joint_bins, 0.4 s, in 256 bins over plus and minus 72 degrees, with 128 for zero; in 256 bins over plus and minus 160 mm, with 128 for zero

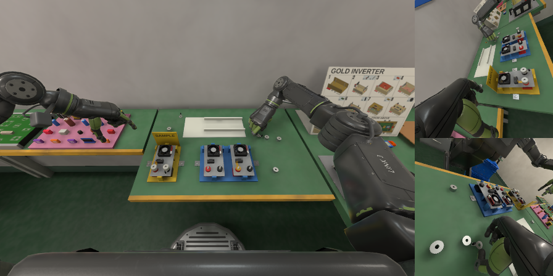R joints 80 27 -86 38 118 -101 -118, 539 -241 9, 0 0 -100, -64 77 0, 16, tips 17 25 106, 17 69 107, 6 43 74, -10 40 66, -21 39 59. L joints 81 80 -71 111 108 -66 -25, 419 304 146, 0 0 -100, -58 82 0, 59, tips 15 4 124, 15 -97 125, 7 -44 74, -10 -40 66, -21 -39 59. Torso joints 339. Base. Head 0 50. Camera 99 1 500, 64 0 -77, 0 -100 0

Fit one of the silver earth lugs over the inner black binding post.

125 126 128 125 127 129 125 45 128 128 128 128 128 128 128 128 128 128 128 128 128 128 128 128 128 128 128 128 128 128 158 128 128 128 128 128 128 128 128 128 128 128 128 128 128 128 128 128 128 128 128 128
